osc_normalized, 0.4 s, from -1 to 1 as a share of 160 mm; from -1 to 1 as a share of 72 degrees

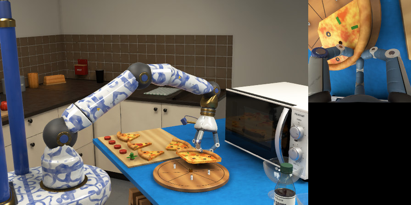R 599 -28 49, -26 -17 -95, 77 55 -32, 15, tips 0 -22 132, 10 7 131, -10 7 131. Base. Camera -163 -1212 579, 41 88 -22, 90 -43 -2

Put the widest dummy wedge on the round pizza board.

[0.011, -0.014, -0.057, 0.013, -0.008, -0.001, 1.00, 0.000, 0.000, 0.000, 0.000, 0.000, 0.000, 0.000, 0.000, 0.000, 0.000, 0.000, 0.000]
